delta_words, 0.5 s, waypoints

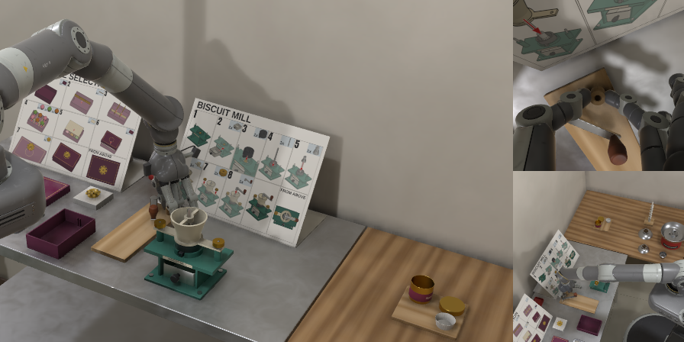R -177 1048 1726, 6 100 5, 57 1 -82, 15, tips 0 -21 175, 30 101 174, 0 17 177, -30 100 174. Base. Camera 1084, 3 47 88, 100 -6 0

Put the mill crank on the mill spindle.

R near 30 ccw 2 close 15t500514495i500494502m500480491r500494502 B500500500
